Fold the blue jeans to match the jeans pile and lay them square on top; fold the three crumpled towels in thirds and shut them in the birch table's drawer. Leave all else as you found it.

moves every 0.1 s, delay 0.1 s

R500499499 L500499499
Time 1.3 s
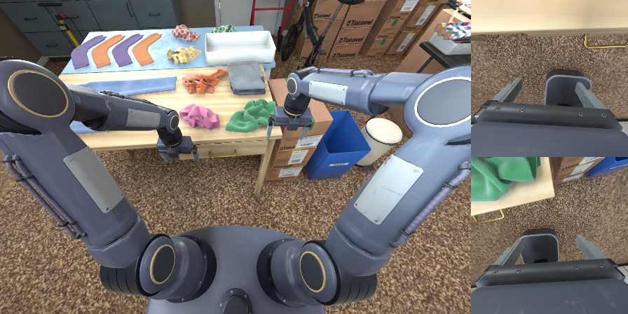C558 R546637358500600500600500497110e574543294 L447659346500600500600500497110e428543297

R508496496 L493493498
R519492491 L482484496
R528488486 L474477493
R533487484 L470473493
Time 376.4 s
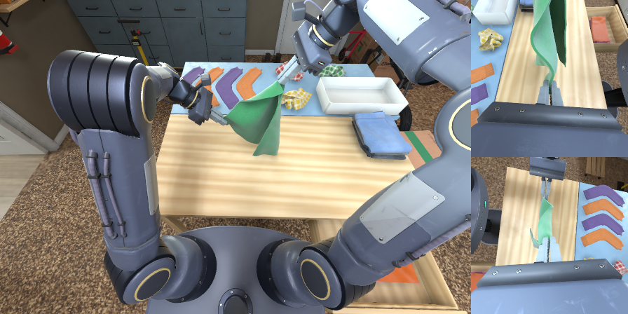C558 R532582365454588512486480597003e570535280 L491622364569572502493509401003e461539296

R504503509501506498500 L485477511504496511500e509495488
R503504509501505498500 L485476511505497511500
R501504509502505498500 L485476512504497511500
R501504509502505498500 L486475512504497511500
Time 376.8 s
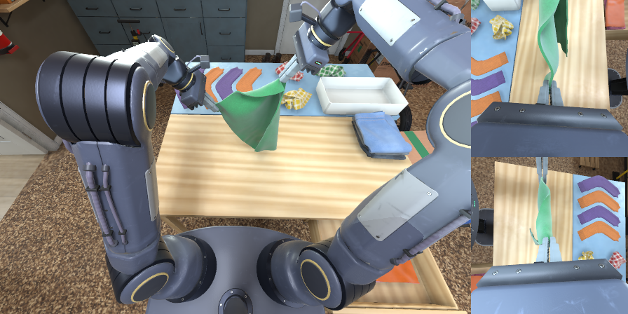C558 R534584370459589518494478597003e569536281 L483611370553584511497515401003e463537290

R501505508501505498500 L488477510504497511500
R500505508501505499500 L489477510504497511500
R500504508501505499500 L490476510504497510500e512502499
R499504508502504498500 L491478509503497509500
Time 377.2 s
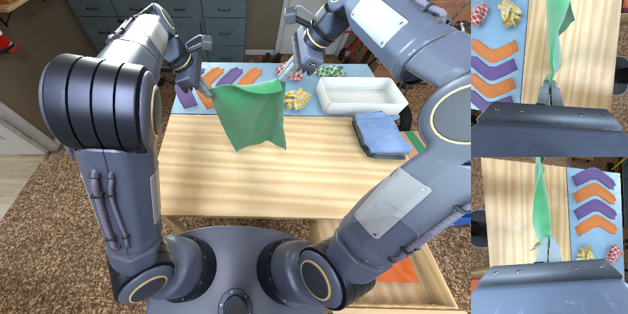C558 R534586374462590522500477597003e568536283 L479602375539590517498520402003e466536287

R498505507502504498500 L491478509503497509500
R498505506501504499500 L493480509503497508500
R499504506501504499500 L494482507503498508500
R499502504 L496489504502499505500
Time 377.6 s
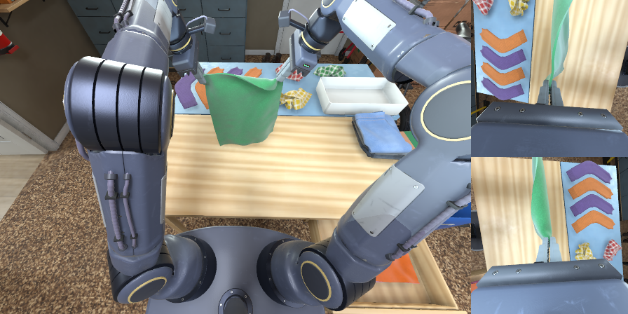C558 R534589378466590526506475597003e566536284 L475591380525594524500525403003e470537288

L498496501
hold
hold
hold
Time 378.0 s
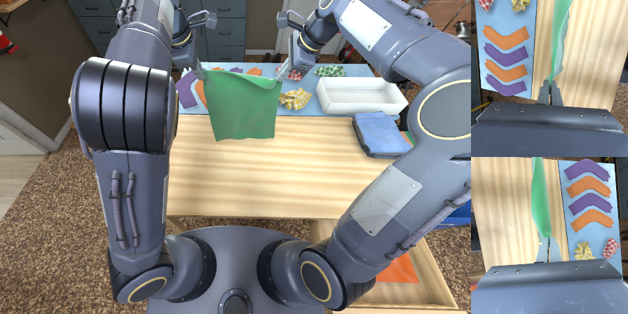C558 R533589378467590527507474596003e566536285 L474590381522594525500525403003e471538288

hold
hold
hold
hold
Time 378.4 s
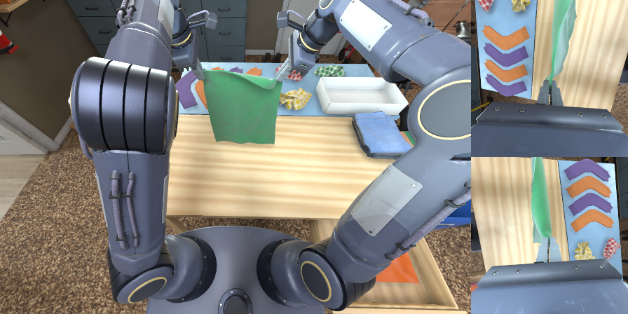C558 R533589378467590527507474596003e566536285 L474590381522594525500526403003e471538288

hold
hold
hold
hold
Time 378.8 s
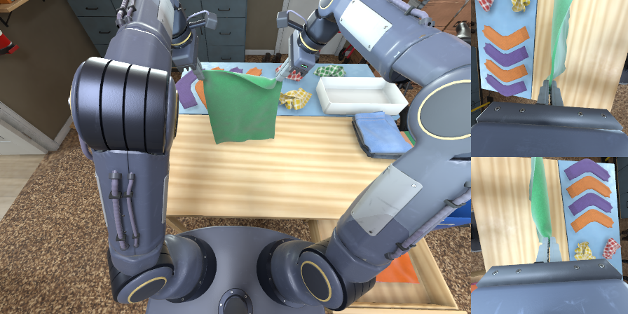C558 R534589378467590527507474596003e566536285 L474590381522594525500526403003e471538288

hold
hold
hold
hold
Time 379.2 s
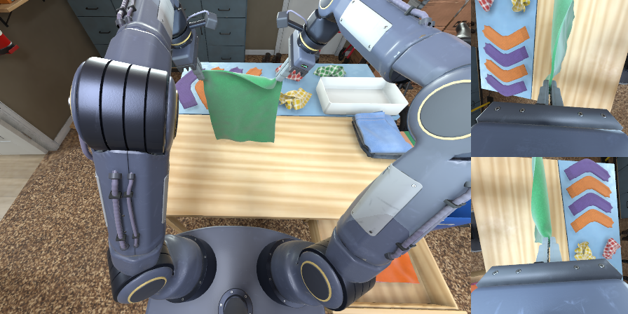C558 R534589378467590527507474596003e566536285 L474590381522594525500526403003e471538288

hold
hold
hold
hold
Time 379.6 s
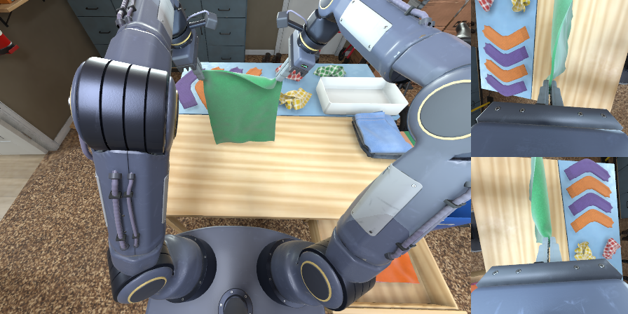C558 R534589378467590527507474596003e566536285 L474590381522594525500526403003e471538288

hold
hold
hold
hold
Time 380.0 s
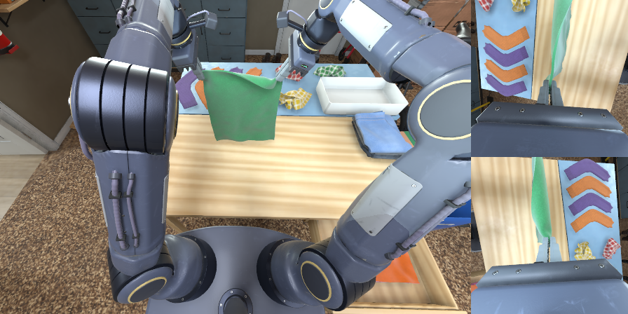C558 R533589378467590527507474596003e566536285 L474590381522594525500526403003e471538288

hold
hold
hold
hold
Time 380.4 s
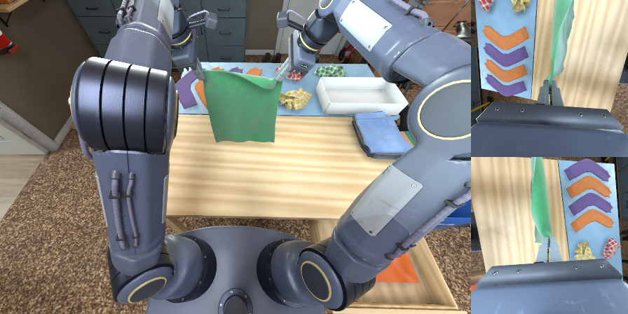C558 R533589378467590527507474596003e566536285 L474590381522594525500526403003e471538288

hold
hold
hold
hold
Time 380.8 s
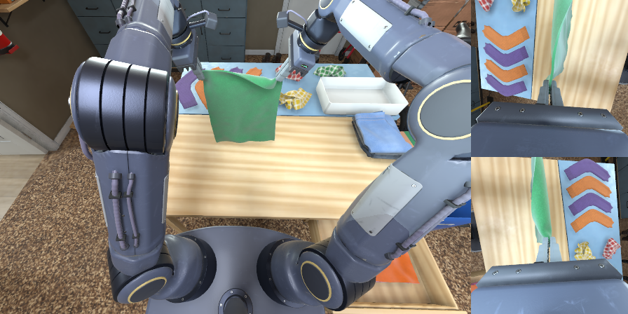C558 R533589378467590527507474596003e566536285 L474590381522594525500526403003e471538288

hold
hold
hold
hold
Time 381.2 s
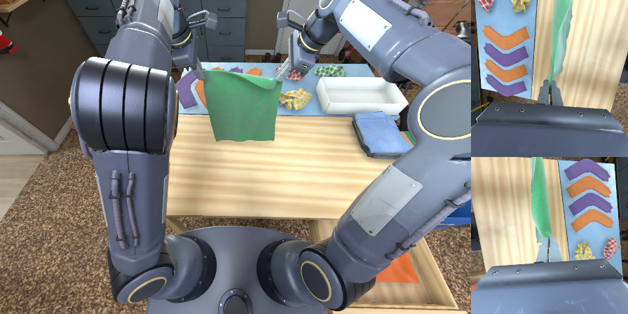C558 R534589378467590527507474596003e566536285 L474590381522594525500526403003e471538288

hold
hold
hold
hold
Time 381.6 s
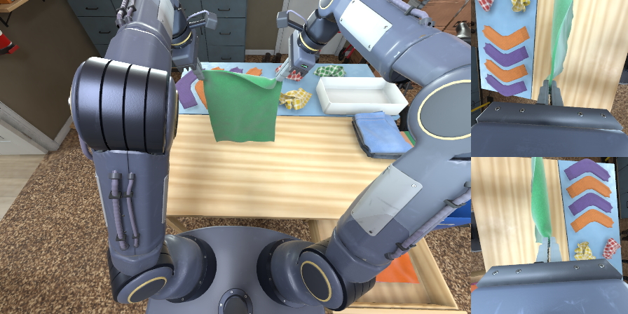C558 R534589378467590527507474596003e566536285 L474590381522594525500526403003e471538288

hold
hold
hold
R500500503501500503500 L499499503502500500500
R501500507502500506500 L499499507503500500500
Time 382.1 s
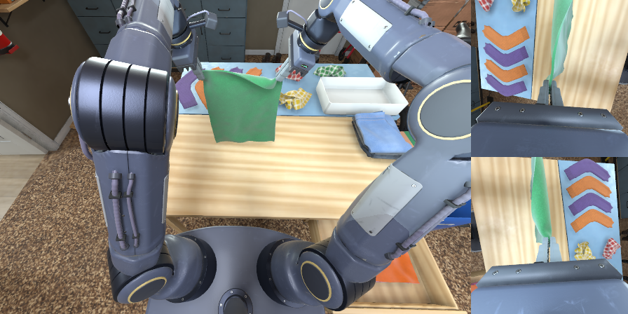C558 R533589378467590527507474596003e566536285 L474590381522594525500526403003e471538288

R502500510503500507500 L499500510503499500500
R502499511504500508500 L499500511503499500500
R502499511504500509500 L499500511504500500500
R502500511504500509500 L499499511504500500500
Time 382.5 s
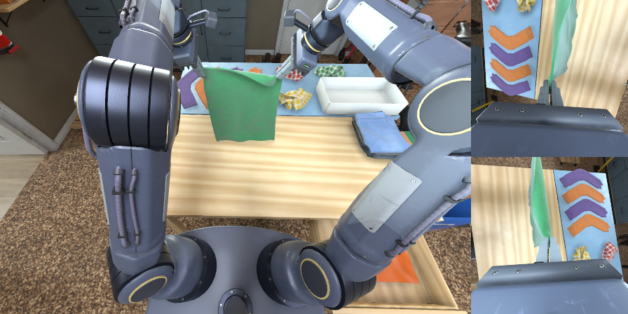C558 R534590383457585530510471595003e568538287 L474590385521593529500529404003e471539290

R502500511504499509500 L499499511504500500500
R502499511504499508500 L498500511504499500500e503505507
R502499510504500508500 L498500510504499500500e503505506
R501499508503500507500 L499499508503500500500e501503506
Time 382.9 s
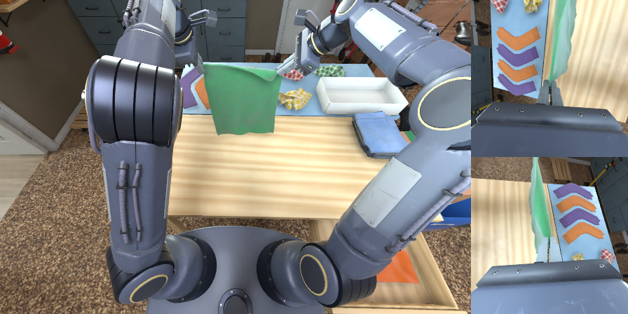C558 R535590388446577534513468594003e571540290 L473590390521592534501535406003e471540292

R500499504502500504500 L499499503502500499500e500501504
L499499500
hold
hold
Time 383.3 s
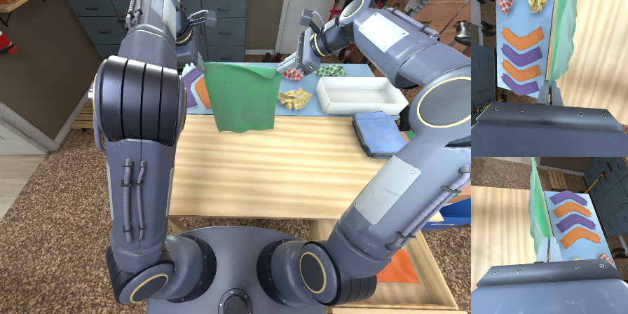C558 R536590391441572536515466593003e573541291 L473590393522590537501537407003e472540293

hold
hold
hold
hold
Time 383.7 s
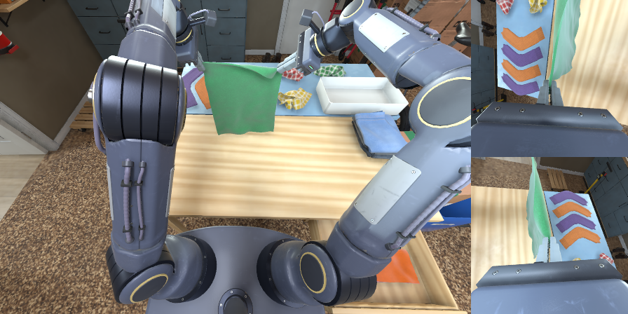C558 R536590391441572536515466593003e573541291 L473590393522590537501538407003e472540293

hold
hold
hold
hold
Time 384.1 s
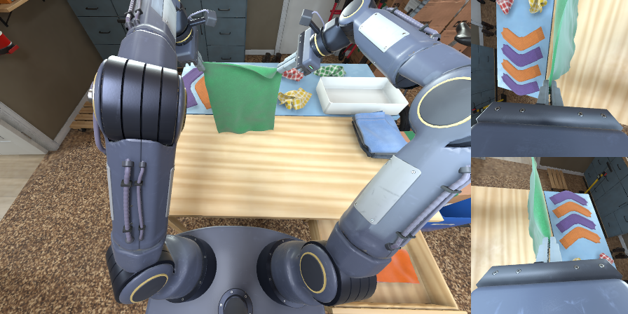C558 R536590391441572536515466593003e573541291 L473590393522590537501538407003e472540293

hold
hold
hold
hold
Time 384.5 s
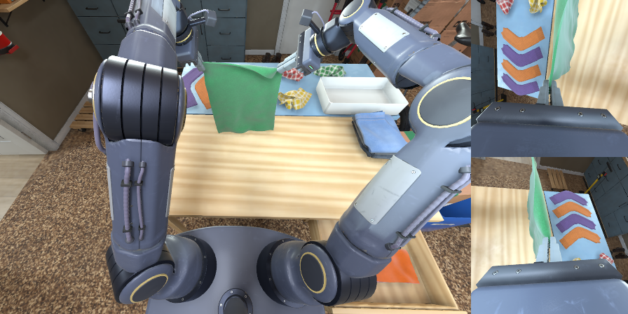C558 R536590391441572536515466593003e573541291 L473590393522590537501538407003e472540293

hold
hold
hold
hold
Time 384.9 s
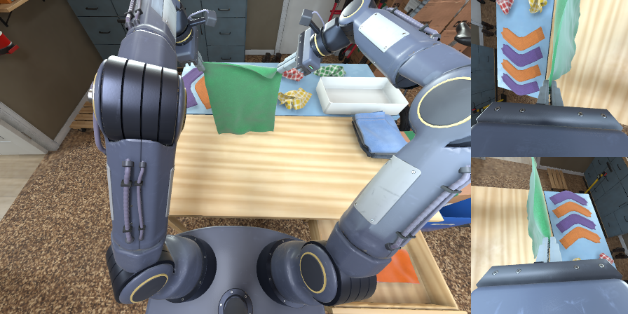C558 R536590391441572536515466593003e573541291 L473590393522590537501538407003e472540293

hold
hold
hold
hold
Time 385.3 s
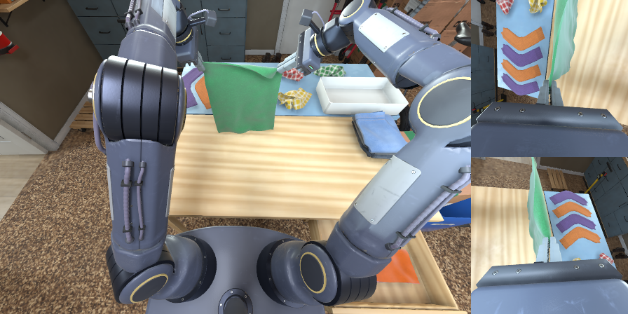C558 R536590391441572536515466593003e573541291 L473590393522590537501538407003e472540293

hold
hold
hold
hold
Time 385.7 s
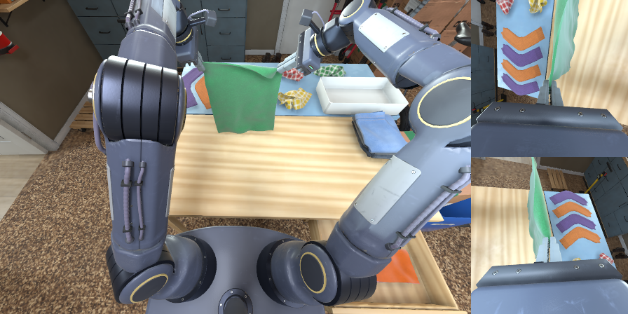C558 R536590391441572536515466593003e573541291 L473590393522590537501538407003e472540293

hold
hold
hold
hold
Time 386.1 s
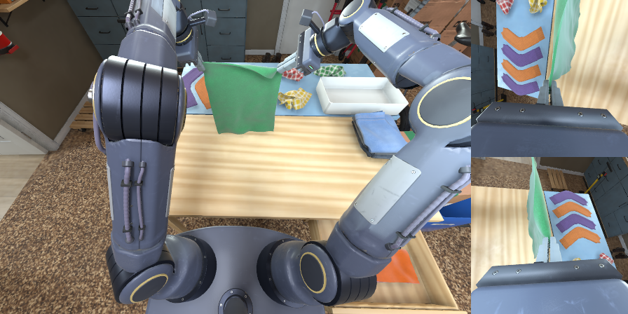C558 R536590391441572536515466593003e573541291 L473590393522590537501538407003e472540293

hold
hold
hold
hold
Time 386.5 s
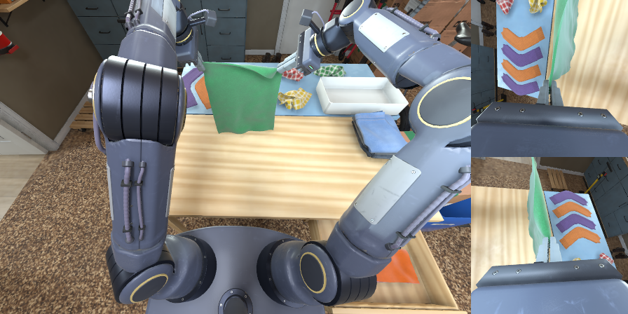C558 R536590391441572536515466593003e573541291 L473590393522590537501538407003e472540293

hold
R499505503501501496500 L499500504501500500500
R498512508502502492500 L499500509502500500500
R497515511502503491500 L499501511502500500500
R499515510502503491500 L499502510502500500500
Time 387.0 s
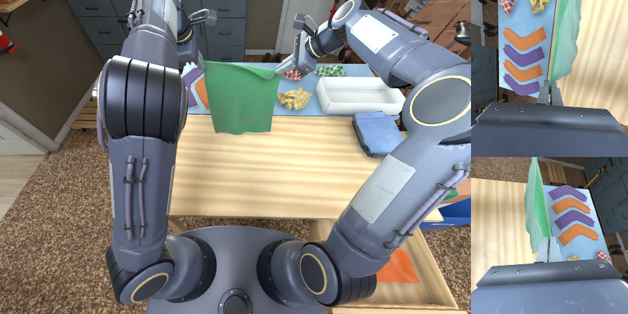C558 R535594393448576539514463592003e571541292 L473590396522590538501539408003e471541295

R500516510502503492500 L499506510503500500500
R500517510502502492500 L500512510503500500500
R500518508502502493500 L500516508503500500500
R500517505502502494500 L499518504
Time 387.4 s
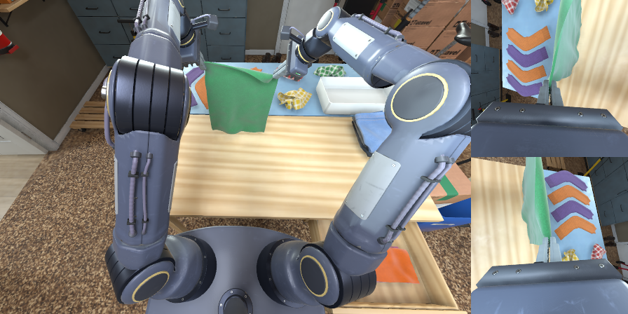C558 R535600398457580542513460591003e568542296 L473593400522589541501542409003e472543298

R501517498501502495500 L499518497
R501517492501501495500 L499518492
R499518488501501496500 L499518487e505497493
R499518486500501496500 L499518484
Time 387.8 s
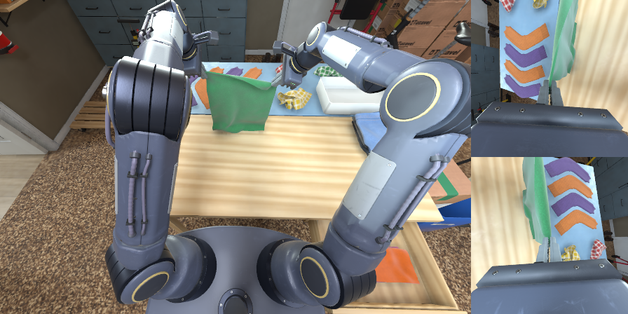C558 R535608398465583544512457590003e566542296 L473602400522588542501543410003e472543298

R500517485 L499517483
R499515485 L499516483
R499514484500500499500 L499515483
R499515483 L499515481
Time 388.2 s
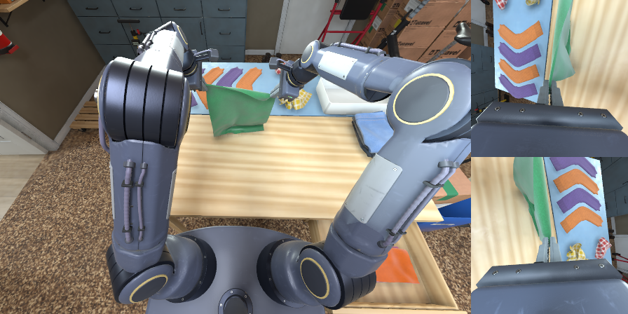C558 R535617391468584544511457590003e566540293 L473611393522588542501543410003e473541293

R499514482 L499514480
R499513480 L499514479e501495489
R499513479 L499514478
R500513479 L499514478
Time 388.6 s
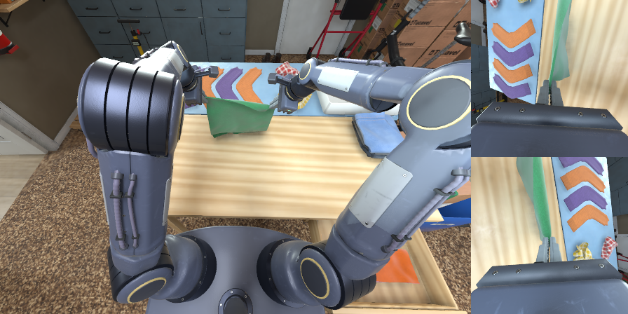C558 R535623385469584544511457590003e567539289 L473617385522588542501543410003e473538288

R500513480 L498513478
R499513479 L498513478
R499513479e500497494 L498513478
R499514480499500500500e499498495 L499515478
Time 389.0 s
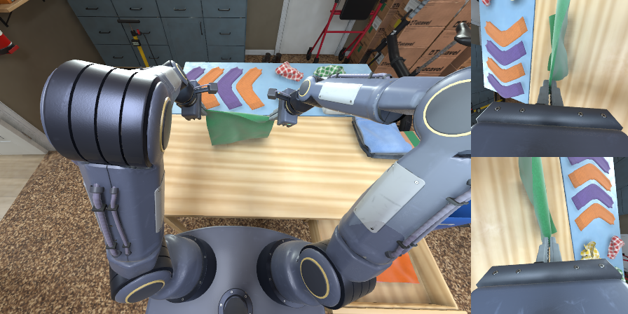C558 R534630375468584544511457590003e569537286 L472624375522588542501543410003e470535282

R499514480 L499515479499500500500
R500514480498500500500 L499514479498500500500
R500514479 L499514478e499498495
R499514479499499500500 L499515478498500500500e499498495
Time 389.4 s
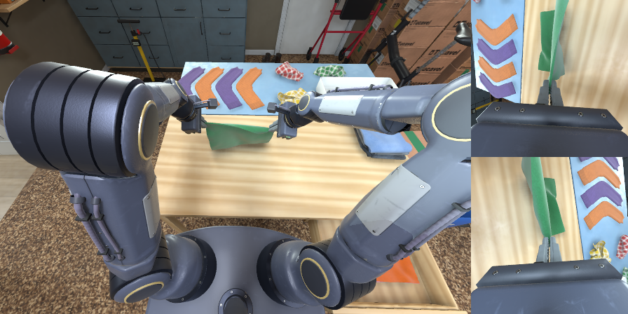C558 R534636366468585542511459591003e570537283 L472631366522589541501542409003e467533279

R499513480499499500500 L499514479
R500513480498500500500 L498514480499500500500
R499513480498500499500 L499514480498500500500
R499513480 L499514479
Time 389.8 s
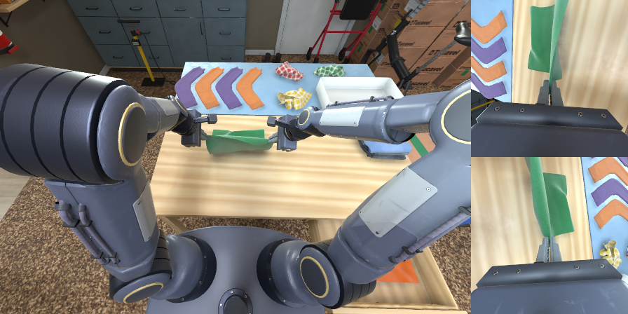C558 R534643358468586540510461592003e571536282 L471638357522590539501540408003e465532277

R499514480498500500500 L499514479498500500500
R499513481 L499513480
R500513481498500500500 L499514481498500501500
R499512482497499500500 L499513481497501501500e499500502
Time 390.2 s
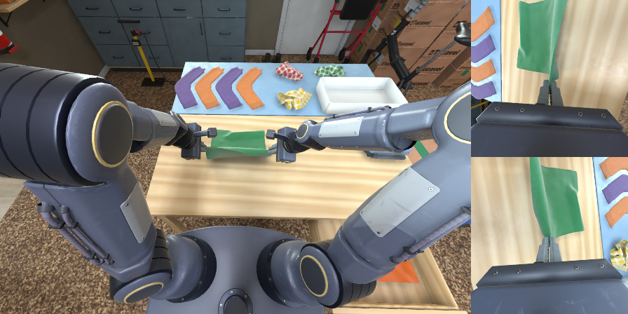C558 R533649349468587538510463593003e572537282 L471644348521591537501537407003e462531276

R500512482497499500500 L499513481497501500500e498500503
R500512483497499500500 L499513481497500500500
R499512482497500500500 L499512481497500500500
R499512482497500500500 L499512482497500500500
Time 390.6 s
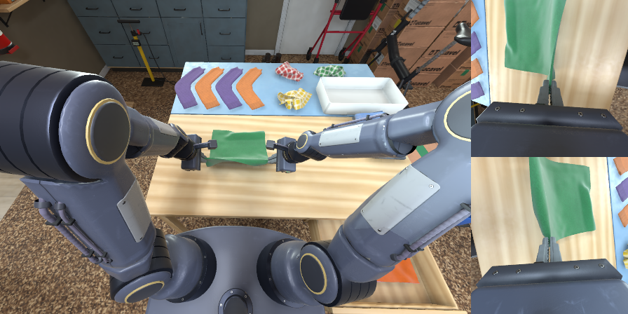C558 R533655342467588533509468594003e574538284 L471650340521592532500533406003e461532277

R499510484498499500500 L498512483497500500500
R500510484497499500500 L499512483
R500511485497500500500 L499511483498501500500
R499511484497500500500 L499511483497501500500
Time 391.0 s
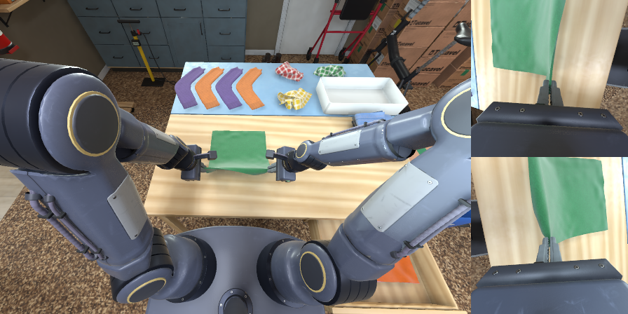C558 R533660335467590530508472596003e575539285 L470656333521593529500530404003e457532279

R499510485 L499511484497500500500
R500508487498499500500 L499510486498500500500
R500505492 L499506491
L499501497499500500500
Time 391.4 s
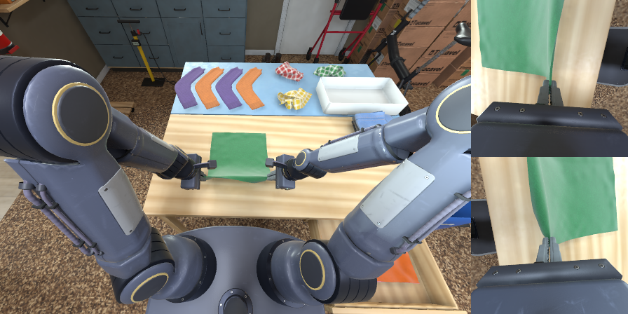C558 R533664329467590527508474596003e577541288 L470660327521594526499526404003e453533282

hold
hold
L500500499
hold
hold
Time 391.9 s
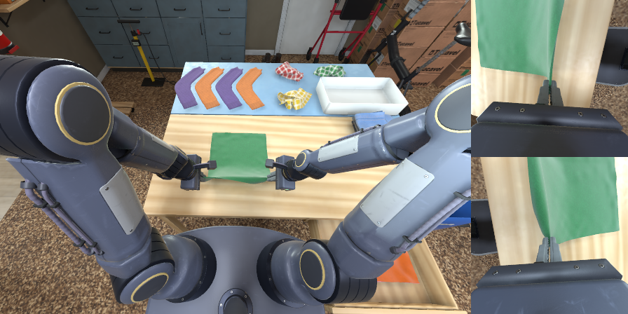C558 R533664329467591526508475596003e577541289 L470661327521595525499526403003e453533283

hold
R501500504496500499500 L501498506496501500500e524502501
R501500508492499499500 L503497513492501500500e541506505
R502501511490498500500 L503497516490501500500e539509509
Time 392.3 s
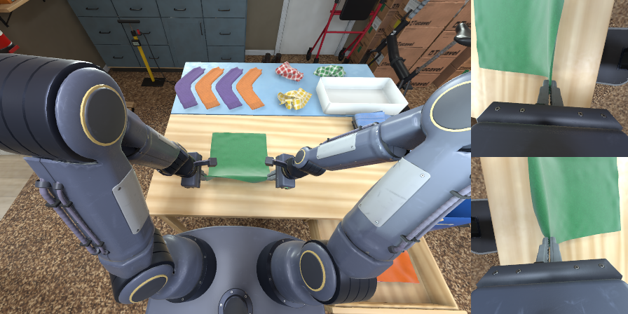C558 R533664331467592523507479597003e576541289 L471660329521596521498521402003e457533283

R502502511489498500500 L502498515490501500500
R501502511489499500500 L502498516489501500500
R501502512489499500500 L502499517488501500500
R501503513488498500500e490510521 L502502518488501500500
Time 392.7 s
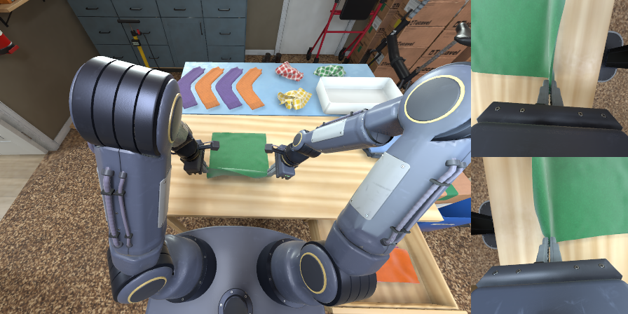C558 R534665336467594506505495600003e572543294 L472659337521598504497505400003e471538289

R501504513487498501500e489513523 L501505519488501500500
R500506513487498501500e491517525 L500507519487501500500
R500506512487497500500 L500508518487502500500
R500507512487497500500 L500510518487502500500
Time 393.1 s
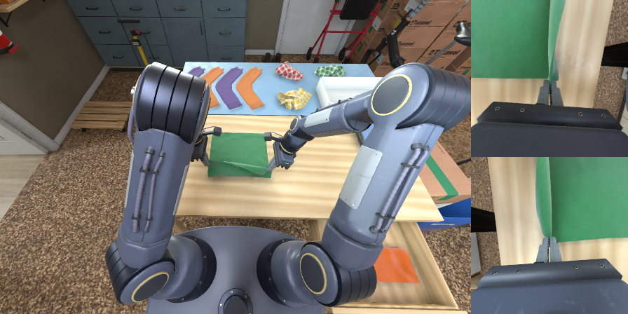C558 R534667342466593487501515599003e568548304 L472662345520597484495485401003e478547301

R500507512487498501500 L500511517487501500500
R500507511487498501500 L500511516487501500500e503534531
R500508510487498501500 L500512515487501500500
R500509509488498500500 L500513514487501500500
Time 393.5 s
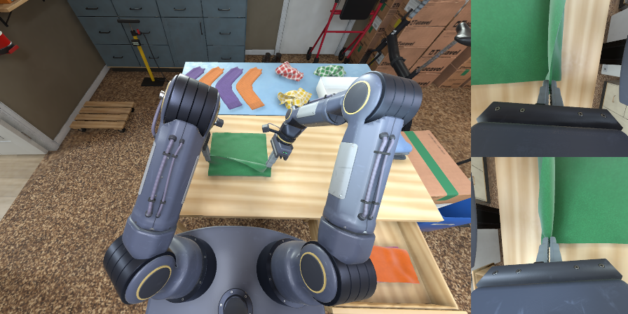C558 R534671347466588467497534594003e565558315 L472667353519591464493465407003e479561315

R500508508488498500500 L500514512488501500500
R500508507489498500500 L500514511489501500500
R500508506490498499500 L500513510491501500500
R500507506492498499500 L500513508492501500500
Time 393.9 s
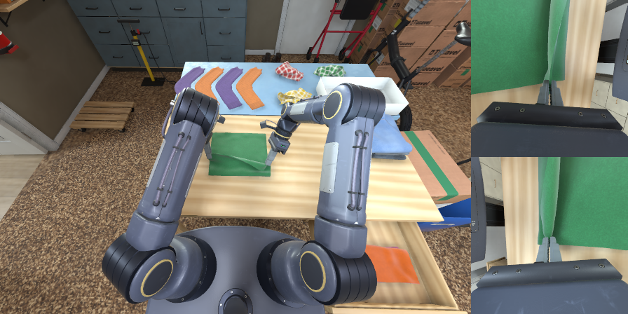C558 R534675351467580451495550586003e562571324 L473673358518584448491449415003e477576326

R500507505493498498500 L500512507493501500500
R500504502496499499500 L500507503496500500500
L500502500
R500499498 L500499498500500500500
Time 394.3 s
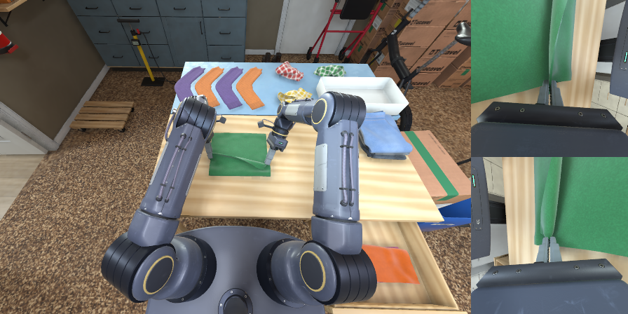C558 R535677353469576443494558581003e560579328 L473677361517579441491442419003e475587331

hold
hold
hold
R500499498503500499510 L500499500500500500510
R500498497506500498517 L499499501500500500508
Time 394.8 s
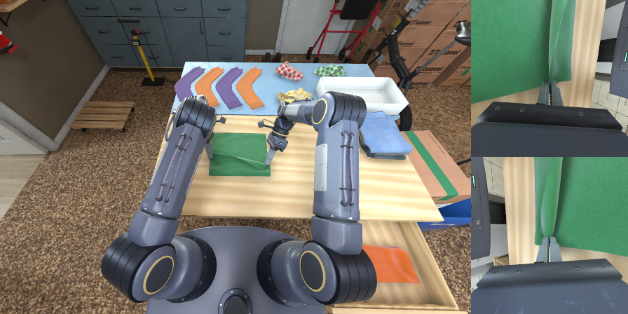C558 R535677353469577444494557582003e560579328 L473677361517579441491442419003e475587331

R499497497507500497500 L499498500
R499497497508501497528 L499498500500500500510
R500497497509501497500 L500498501
R500497497509500497524 L500498500500500500511
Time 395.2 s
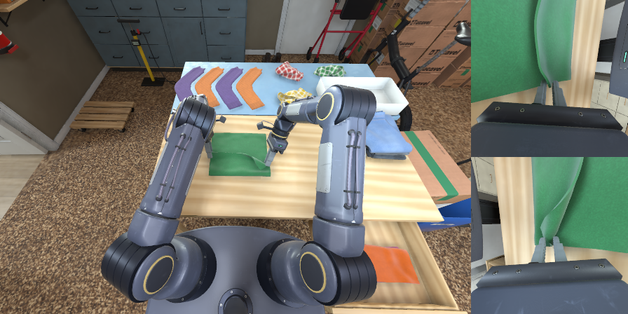C558 R534676352472584454497547588023e559572325 L473677362517579441491441419011e474587331

R499498498508500497500 L500498500
R499498498507500498500 L499498500
hold
hold
